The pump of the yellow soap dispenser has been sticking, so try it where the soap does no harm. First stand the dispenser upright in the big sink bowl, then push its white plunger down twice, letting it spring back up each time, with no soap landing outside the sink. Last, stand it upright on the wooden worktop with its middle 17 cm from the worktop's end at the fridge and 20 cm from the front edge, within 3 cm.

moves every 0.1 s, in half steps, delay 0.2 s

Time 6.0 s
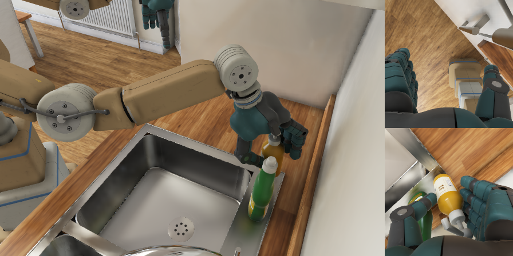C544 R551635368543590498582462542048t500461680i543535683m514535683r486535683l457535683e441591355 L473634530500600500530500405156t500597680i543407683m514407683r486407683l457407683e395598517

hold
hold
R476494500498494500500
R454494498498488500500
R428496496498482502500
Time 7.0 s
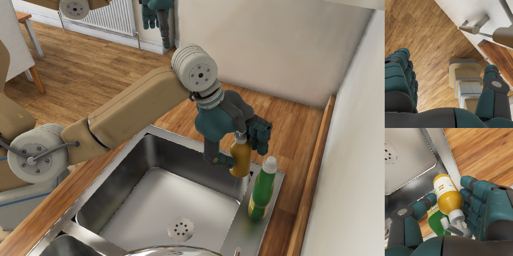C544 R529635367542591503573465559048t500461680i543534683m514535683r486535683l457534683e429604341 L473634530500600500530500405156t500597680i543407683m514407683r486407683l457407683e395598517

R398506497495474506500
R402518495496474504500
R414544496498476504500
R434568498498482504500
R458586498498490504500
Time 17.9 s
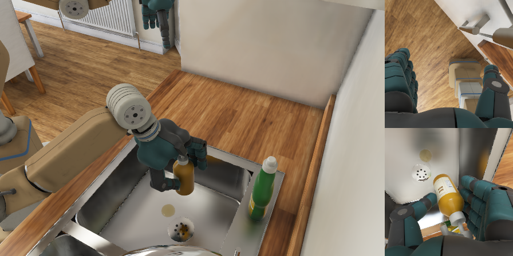C544 R495653366537592510551471581049t500461680i543536684m514536684r486536684l457536684e402619322 L473634530500600500530500405156t500597680i543407683m514407683r486407683l457407683e395597517

hold
R498476502500498500500
R498452504500494500500
R501428514500490500500
R501416528500486500500
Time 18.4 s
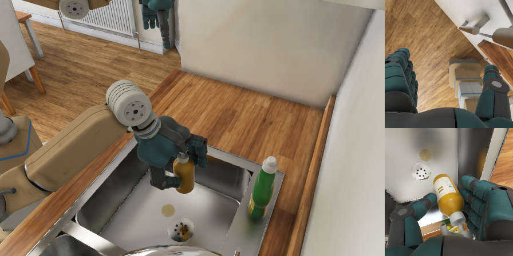C544 R495650366536592511550471581049t500461680i543536684m514536684r486536684l457536684e402618322 L473634530500600500530500405156t500597680i543407683m514407683r486407683l457407683e395597517

R507418553500480500500
R511436573498476500500
R516462592500474500500
R517482600500474500500
R517494602500476500500
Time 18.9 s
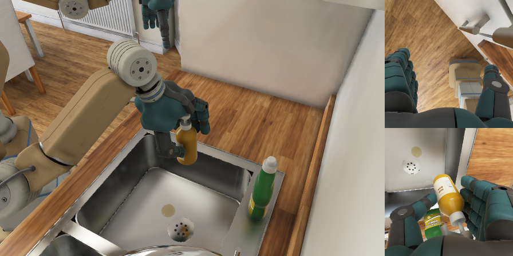C544 R498632382533593518533471590049t500461680i543536684m514535684r486536684l457535684e417613332 L473634530500600500530500405156t500597680i543407683m514407683r486407683l457407683e395597517

R517496602500478498500
R515496600500478498500
R517496602500476498500
R517496600500476498500
R517496600500476500500
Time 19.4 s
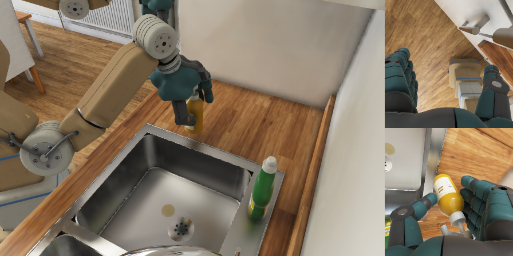C544 R503632407529593524514471595049t500461680i543536684m514535684r486536684l457535684e424616355 L473634530500600500530500405156t500597680i543407683m514407683r486407683l457407683e395598517

R517496600502476500500
R517498598502478498500
R516504594502480498500
R513512581500480498500
R508526549
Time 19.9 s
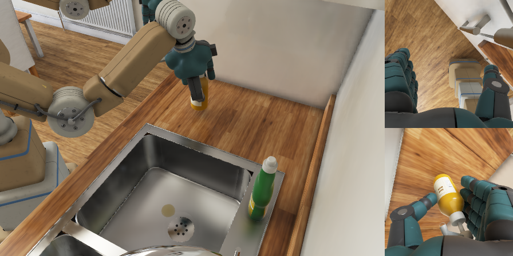C544 R509633435522593530493471596049t500461680i543536684m514535684r486536684l457535684e429611378 L473634530500600500530500405156t500597680i543407683m514407683r486407683l457407683e395598517

R501536512
R497534494502500498500
R497520492
R498506496
hold
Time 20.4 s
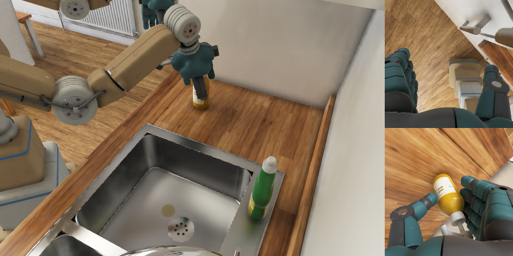C544 R510642444520593531485472595049t500461680i543536684m514535684r486536684l457535684e428610387 L473634530500600500530500405156t500597680i543407683m514407683r486407683l457407683e395598517

hold
hold
hold
hold
R496498498t500509498i500496499m500496499r500496499l500496499
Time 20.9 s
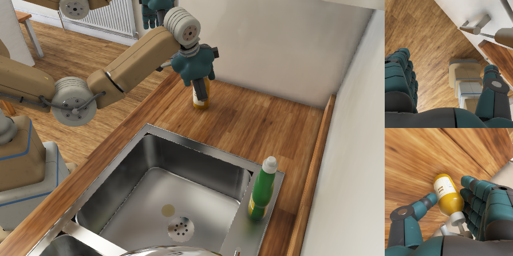C544 R511642444520593531485471595049t500461680i543536684m514535684r486536684l457535684e428610387 L473634530500600500530500405156t500597680i543407683m514407683r486407683l457407683e395598517

Rt500499500i500499500m500499500r500499500l500499500
Ri500501500m500501500r500501500l500501500
Rt500499500i500502500m500502500r500502500l500502500
Rt500499500i500503500m500503500r500503500l500503500
Rt500498500i500503500m500503500r500503500l500503500
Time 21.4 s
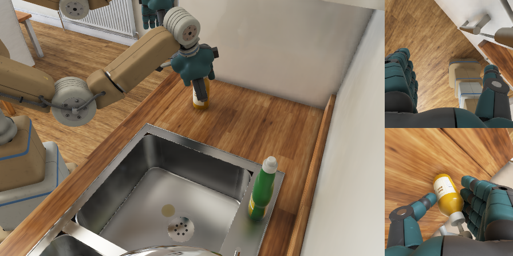C544 R510642444520593531485471595052t500459680i543537684m514537684r486537684l457537684e428610387 L473634530500600500530500405156t500597680i543407683m514407683r486407683l457407683e395598517

Rt500491500i500508500m500508500r500510500l500508500
Rt500485501i500513500m500513500r500517500l500513500
R498496498t500485501i500515500m500515500r500516500l500515500
Rt500489500i500510500m500510500r500510500l500510500
hold
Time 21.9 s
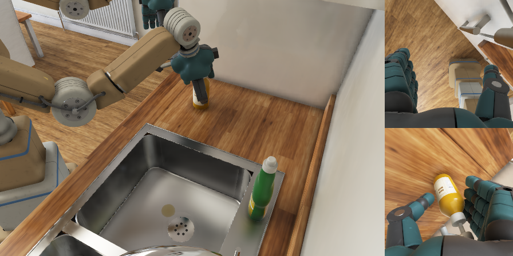C544 R510642444520593531485471595072t500450680i543548684m514548684r486548684l457548684e428610386 L473634530500600500530500405156t500597680i543407683m514407683r486407683l457407683e395598517

hold
hold
hold
R488492497502500498500t500494500i500505500m500505500r500505500l500505500
R474486496t500489500i500511500m500511500r500511500l500511500
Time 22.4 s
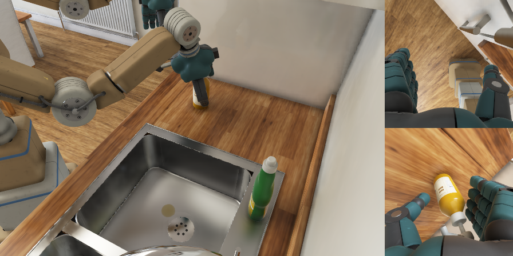C544 R511642444520593531485471595087t500442680i543555684m514555684r486555684l457555684e428610386 L473634530500600500530500405156t500597680i543407683m514407683r486407683l457407683e395598517

R457478492504500496500t500484500i500515500m500515500r500515500l500515500
R441468491509500495500t500481500i500518500m500518500r500518500l500518500
R424462493511500493500t500483501i500518500m500518500r500518500l500518500
R418460497515500493500t500480500i500518500m500518500r500518500l500518500
R418464501517498491500t500482500i500513500m500513500r500513500l500513500
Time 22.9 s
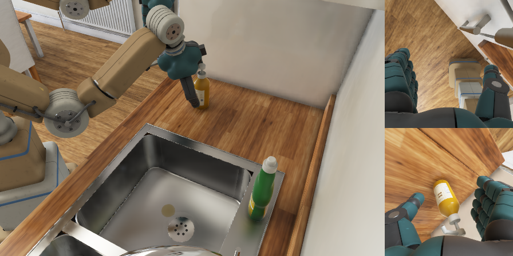C544 R498636443525590537484466593126t500424681i543576684m514576684r486576684l457576684e420620383 L473634530500600500530500405156t500597680i543407683m514407683r486407683l457407683e395598517

R423466503517498491500t500488501
R437472506515498493500i500507500m500507500r500507500l500507500
R455480506510500495500t500495499
R474488504
hold
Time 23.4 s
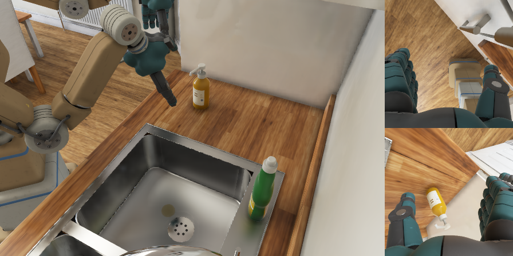C544 R480628444532581549481455587156t500406681i543592684m514592684r486592684l457592684e406630382 L473634530500600500530500405156t500597680i543407683m514407683r486407683l457407683e396597517

R496496500500498500500
hold
hold
hold
R498498498
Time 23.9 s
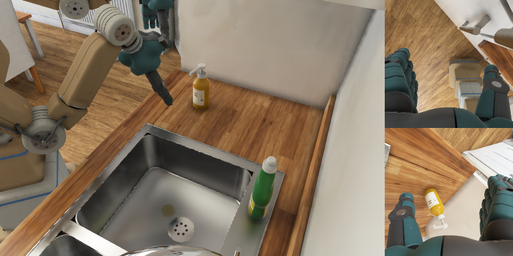C544 R479628444532581549480455587156t500404680i543593684m514593684r486593684l457593684e405630383 L473634530500600500530500405156t500597680i543407683m514407683r486407683l457407683e396597517

hold
hold
hold
hold
hold
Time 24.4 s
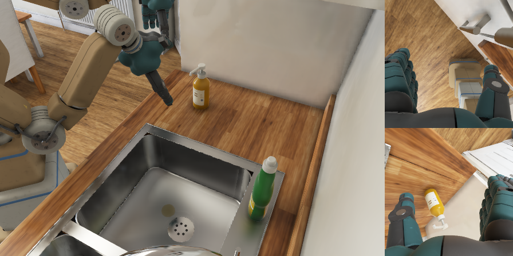C544 R479628444532581549480455587156t500404680i543593684m514593684r486593684l457593684e405630383 L473634530500600500530500405156t500597680i543407683m514407683r486407683l457407683e395597517

hold
hold
hold
hold
hold
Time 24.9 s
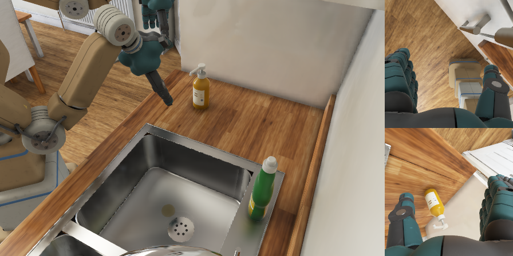C544 R479628444532581549480455587156t500404680i543593684m514593684r486593684l457593684e405630383 L473634530500600500530500405156t500597680i543407683m514407683r486407683l457407683e395597517

hold
hold
hold
hold
hold
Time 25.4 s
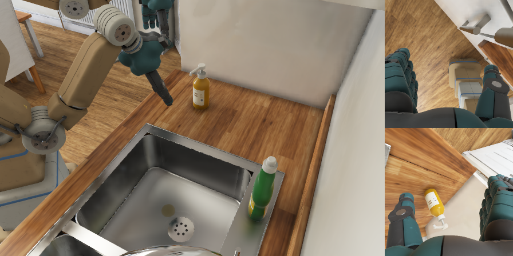C544 R479628444532581549480455587156t500404680i543593684m514593684r486593684l457593684e405630383 L473634530500600500530500405156t500597680i543407683m514407683r486407683l457407683e395597517

hold
hold
hold
hold
hold
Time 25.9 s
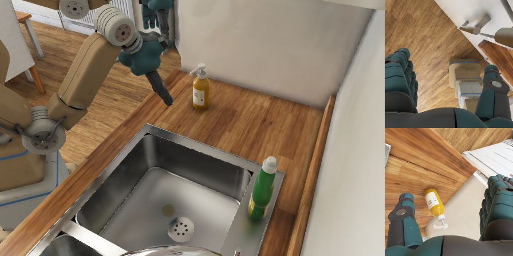C544 R479628444532581549480455587156t500404680i543593684m514593684r486593684l457593684e405630383 L473634530500600500530500405156t500597680i543407683m514407683r486407683l457407683e395597517

done
